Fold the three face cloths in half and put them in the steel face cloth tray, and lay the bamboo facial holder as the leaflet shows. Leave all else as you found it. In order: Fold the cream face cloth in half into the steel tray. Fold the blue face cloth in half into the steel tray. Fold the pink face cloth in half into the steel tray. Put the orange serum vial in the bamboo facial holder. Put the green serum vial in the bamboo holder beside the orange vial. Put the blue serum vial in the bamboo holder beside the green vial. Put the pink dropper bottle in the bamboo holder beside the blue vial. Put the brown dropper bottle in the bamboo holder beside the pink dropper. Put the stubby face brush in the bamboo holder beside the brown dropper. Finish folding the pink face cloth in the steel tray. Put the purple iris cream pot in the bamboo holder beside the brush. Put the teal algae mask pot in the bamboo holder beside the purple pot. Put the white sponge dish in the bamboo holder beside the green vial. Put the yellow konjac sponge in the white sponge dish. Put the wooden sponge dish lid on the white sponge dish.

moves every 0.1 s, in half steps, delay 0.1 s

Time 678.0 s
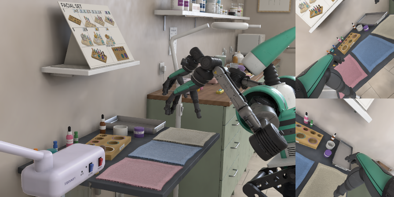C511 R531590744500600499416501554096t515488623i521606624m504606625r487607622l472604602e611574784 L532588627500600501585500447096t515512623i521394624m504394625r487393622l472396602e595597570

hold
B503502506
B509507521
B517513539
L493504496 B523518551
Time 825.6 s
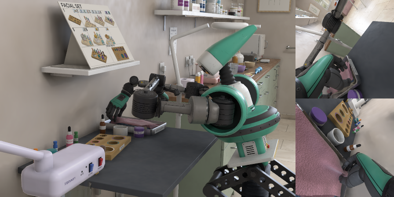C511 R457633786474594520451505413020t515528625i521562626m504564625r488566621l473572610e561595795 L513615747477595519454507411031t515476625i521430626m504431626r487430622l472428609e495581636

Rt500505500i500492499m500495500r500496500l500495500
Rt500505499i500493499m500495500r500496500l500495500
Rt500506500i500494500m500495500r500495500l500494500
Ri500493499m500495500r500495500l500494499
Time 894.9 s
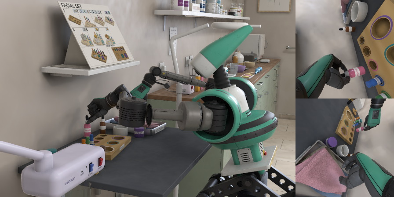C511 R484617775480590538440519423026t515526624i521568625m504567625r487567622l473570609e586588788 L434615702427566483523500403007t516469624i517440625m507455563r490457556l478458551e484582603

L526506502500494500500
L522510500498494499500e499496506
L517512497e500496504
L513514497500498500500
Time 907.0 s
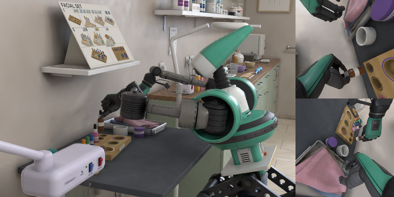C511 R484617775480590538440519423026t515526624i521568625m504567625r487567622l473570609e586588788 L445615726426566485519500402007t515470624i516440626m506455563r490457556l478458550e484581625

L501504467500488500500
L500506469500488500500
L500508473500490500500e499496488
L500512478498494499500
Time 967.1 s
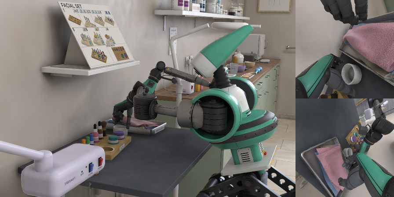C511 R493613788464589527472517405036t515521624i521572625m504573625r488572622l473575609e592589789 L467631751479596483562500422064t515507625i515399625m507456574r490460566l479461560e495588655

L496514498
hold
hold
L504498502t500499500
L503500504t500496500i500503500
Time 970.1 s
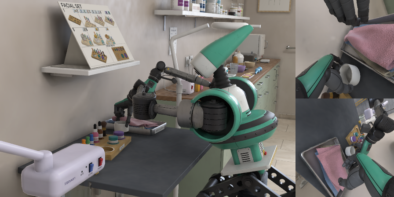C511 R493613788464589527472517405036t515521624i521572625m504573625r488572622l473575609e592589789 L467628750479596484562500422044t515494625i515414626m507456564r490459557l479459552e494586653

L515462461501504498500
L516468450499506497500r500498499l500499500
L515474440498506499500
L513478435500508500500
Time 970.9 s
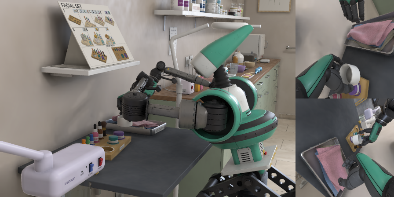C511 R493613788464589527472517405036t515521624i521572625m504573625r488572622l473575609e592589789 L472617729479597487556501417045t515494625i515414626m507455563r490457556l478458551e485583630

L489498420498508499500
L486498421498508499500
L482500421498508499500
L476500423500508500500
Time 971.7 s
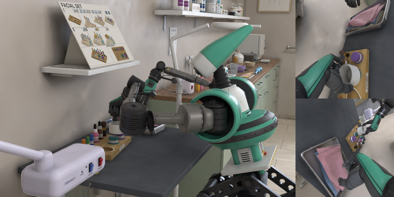C511 R493613788464589527472517405036t515521624i521572625m504573625r488572622l473575609e592589789 L466616696477597488546501411045t515494625i515414626m507455563r490457556l478458551e486586595

L471508438500506500500
L473514443498506499500
L475518452498506499500
L478524460500506500500
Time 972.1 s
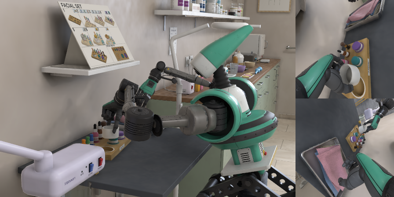C511 R493613788464589527472517405036t515521624i521572625m504573625r488572622l473575609e592589789 L459618683476597489542500409045t515494625i515414626m507455563r490457556l478458551e491587582

L483526471
L489530478500502500500
L493532487
L496530491
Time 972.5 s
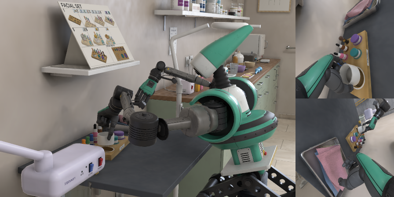C511 R493613788464589527472517405036t515521624i521572625m504573625r488572622l473575609e592589789 L455624675476597490538500408045t515494625i515414626m507455563r490457556l478458551e494590576

L498518495
hold
hold
hold
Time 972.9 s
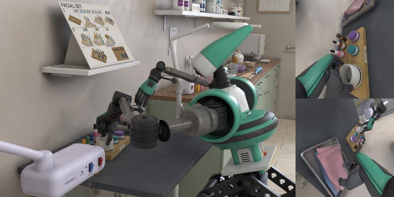C511 R493613788464589527472517405036t515521624i521572625m504573625r488572622l473575609e592589789 L454628673476597490538500407045t515494625i515414626m507455563r490457556l478458551e495591574

L499500502
L497500501
L497502501
hold
L500502500
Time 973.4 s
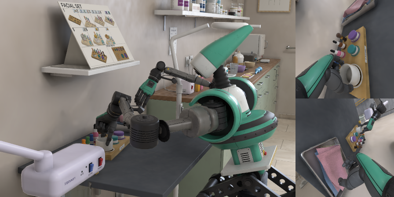C511 R493613788464589527472517405036t515521624i521572625m504573625r488572622l473575609e592589789 L454629674476597490538500407045t515494625i515414626m507455563r490457556l478458551e495591575

L500506500
L500508500
L500508500
L501506498
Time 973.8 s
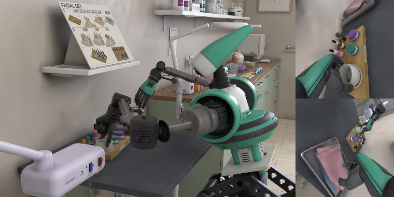C511 R493613788464589527472517405036t515521624i521572625m504573625r488572622l473575609e592589789 L454630674476597490538500407045t515494625i515414626m507455563r490457556l478458551e495592575

L501508498
L502508501
L502508501
L502506501
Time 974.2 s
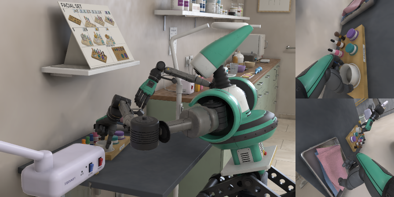C511 R493613788464589527472517405036t515521624i521572625m504573625r488572622l473575609e592589789 L454632674476597490538500408045t515494625i515414626m507455563r490457556l478458551e495593574

L500506500
L500508500
L501510498
L500498500
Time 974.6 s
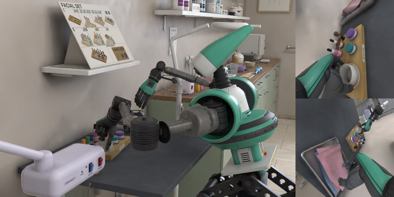C511 R493613788464589527472517405036t515521624i521572625m504573625r488572622l473575609e592589789 L454633674476597491538500407045t515494625i514414626m507455563r490457556l478458551e495593574

hold
hold
hold
hold
hold
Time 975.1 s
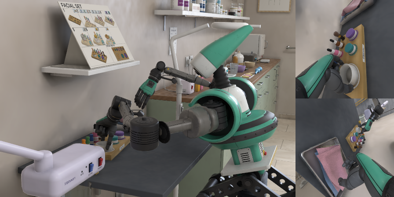C511 R493613788464589527472517405036t515521624i521572625m504573625r488572622l473575609e592589789 L454633674476597490538500407045t515494625i514414626m507455563r490457556l478458551e495593575

L501500498t501484499i502516499
Lt500495500i500505500
Lt500501500i500499500
Lt500501500i500499500
Lt500501500i500498500
Lt500502500i500498500
Lt500506500i500493500m500501502r500501502l500501501
Lt500508500i500492500m500501506r500502504l500502503
Lt500505500r500503505l501502506
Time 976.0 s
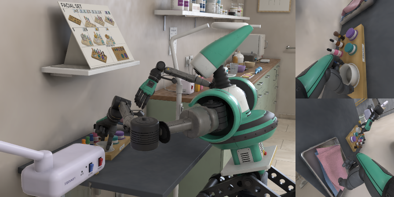C511 R493613788464589527472517405036t515521624i521572625m504573625r488572622l473575609e592589789 L454633674476597490538500407050t515497624i514410626m507455563r490457556l478458551e495593574

Lt500502500i501497500m500500506r500501506l501501504
Lm499500505
Lm499500505r500499503l500500502
Lr500500502
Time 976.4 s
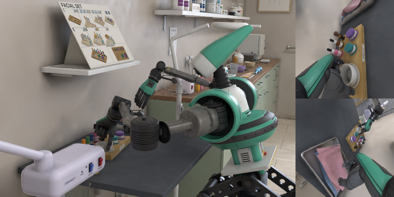C511 R493613788464589527472517405036t515521624i521572625m504573625r488572622l473575609e592589789 L454633674476597490538500407060t515504624i515402626m506456571r490459563l478460556e495593574

Lr500500502l500500502
hold
L500496500r500501501
L504482500l501501501
L508468497
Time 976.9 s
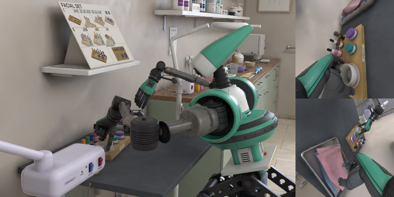C511 R493613788464589527472517405036t515521624i521572625m504573625r488572622l473575609e592589789 L454633674476597490538500407060t515504624i515402626m506456574r490459565l478460559e495593574

L509462491500502500500
L505464482
L501472467501502498500
L498480452502502496500
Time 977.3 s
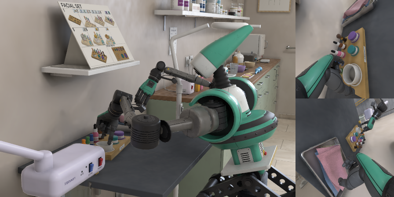C511 R493613788464589527472517405036t515521624i521572625m504573625r488572622l473575609e592589789 L455626672476597490537500407060t515504624i515402626m506456574r490460566l479461560e496591573

L493488438502504496500
L491490430502504496500
L490494423500504496500
L488496422500504496500
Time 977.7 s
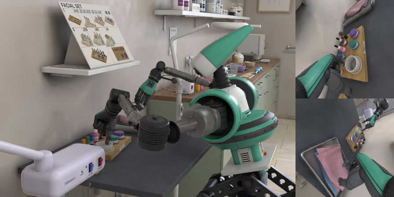C511 R493613788464589527472517405036t515521624i521572625m504573625r488572622l473575609e592589789 L454623660478597492535501406060t515504624i515402626m506456574r490460566l479461560e503590564

L489500420502504496500
L491504421502504496500
L492510422500504496500
L492514424499504497500
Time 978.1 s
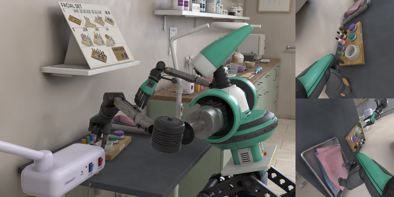C511 R493613788464589527472517405036t515521624i521572625m504573625r488572622l473575609e592589789 L452623645480598494533501405060t515504624i515402626m506456574r490460566l479461560e514588554

L492518427501504498500
L493520429502502496500
L494524436500502496500
L493526447
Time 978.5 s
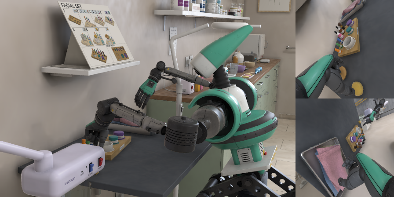C511 R493613788464589527472517405036t515521624i521572625m504573625r488572622l473575609e592589789 L450627628482598495530501405060t515504624i515402626m506456574r490460566l479461560e524586549

L493530461
L493534474
L494538486500502500500
L495534493
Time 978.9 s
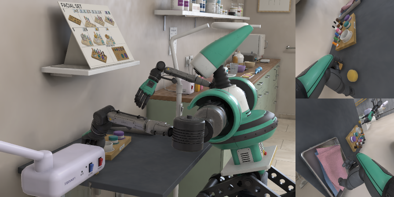C511 R493613788464589527472517405036t515521624i521572625m504573625r488572622l473575609e592589789 L448632619483598495529500404060t515504624i515402626m506456574r490460566l479461560e527585547

L496520498
L500506500
hold
hold
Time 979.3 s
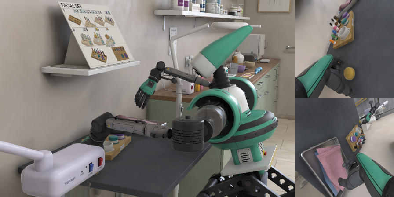C511 R493613788464589527472517405036t515521624i521572625m504573625r488572622l473575609e592589789 L447638618483598495528500404060t515504624i515402626m506456574r490460566l479461560e527585547

L506502501t500497500i500503500
L510504503t500495500i500505500
L508502502
L504500500t500496500i500504500
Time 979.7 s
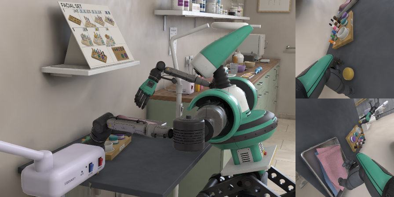C511 R493613788464589527472517405036t515521624i521572625m504573625r488572622l473575609e592589789 L449638618483598495528500404056t515501625i515405626m506456574r490460566l479461560e528585547

Lt500496500i500504500
Lt500496500i500504500
Lt500496500i500504500
Lt500496500i500504500
Lt500496500i500504500
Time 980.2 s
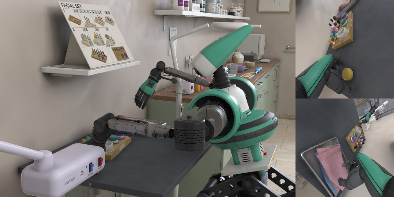C511 R493613788464589527472517405036t515521624i521572625m504573625r488572622l473575609e592589789 L449639618483598495528500404046t515495625i515412626m506456574r490460566l479461560e528585546

Lt500496500i500504500
Lt500496500i500504500
Lt500497500i500504500
Lt500497500i500505500
Lt500497500i500505500
Lt500497500i500505500
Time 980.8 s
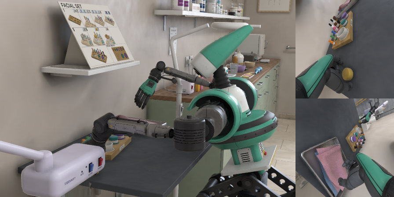C511 R493613788464589527472517405036t515521624i521572625m504573625r488572622l473575609e592589789 L449639618483598495528500404036t515489625i515420626m506456574r490460566l479461560e528585546

Lt500496500i500505500
Lt500496500i500505500
Lt500496500i499505500
Lt500496500i499506500
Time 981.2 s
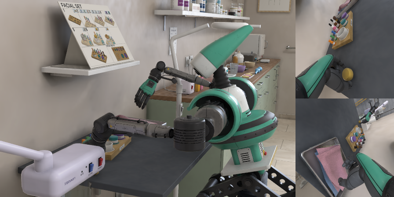C511 R493613788464589527472517405036t515521624i521572625m504573625r488572622l473575609e592589789 L449639618483598495528500404029t515484624i516426626m506456574r490460566l479461560e528585546

Lt500496500i500506500
Lt500499500i500504500
Lt500496499i500505499m500500499l500500499
Lt501494499i501506498m500500497r500500497l500500497
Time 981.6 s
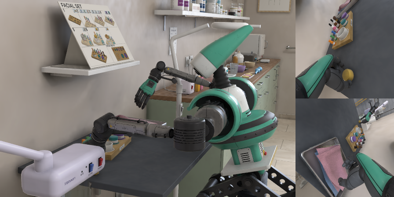C511 R493613788464589527472517405036t515521624i521572625m504573625r488572622l473575609e592589789 L449639618483598495528500404024t515482625i515430626m506456574r490460566l479461560e528585546

Lt501492499i501508498
Lt500492499m500500497r500500497l501500497
Li500506499m500500497r500500497l501499498
Lm500500497l500499498
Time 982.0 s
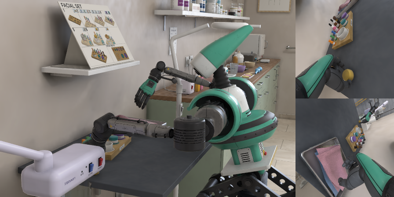C511 R493613788464589527472517405036t515521624i521572625m504573625r488572622l473575609e592589789 L449639618483598495528500404022t515481624i515432625m506456570r490460563l479461556e528585546

hold
Lm500500498r500499498l500499498
hold
L500498500
L501488503
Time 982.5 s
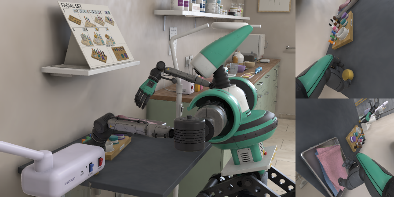C511 R493613788464589527472517405036t515521624i521572625m504573625r488572622l473575609e592589789 L449639618483598495528500404021t515480624i515432625m506456567r490459559l479459553e528585546

L501476507r499499499
L501468512
L501466516
L500466522
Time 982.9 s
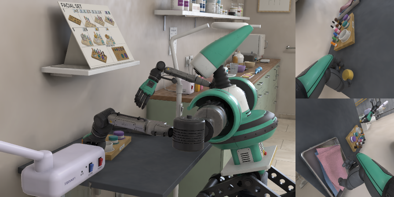C511 R493613788464589527472517405036t515521624i521572625m504573625r488572622l473575609e592589789 L449635619483598495528500404020t515479624i515432625m506456567r490459559l479459553e528585547

L501470530500498500500
L501474538
L501478547
L501480552501498498500
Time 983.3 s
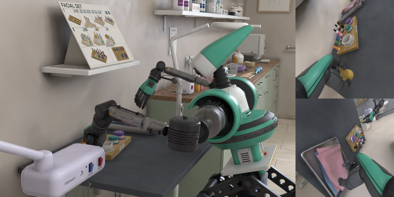C511 R493613788464589527472517405036t515521624i521572625m504573625r488572622l473575609e592589789 L449628627483598495529500404020t515479624i515432625m506456567r490459559l479459553e524586548

L501480556
L501480559i501506499
L503480560e460502527
L503484560500498500500e461498527
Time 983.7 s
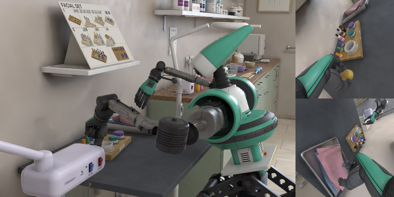C511 R493613788464589527472517405036t515521624i521572625m504573625r488572622l473575609e592589789 L449624637484599495530500405019t515479624i515433625m506456567r490459559l479459553e516588553

L503486560
L505494561500498500500
L507494562
L508496560
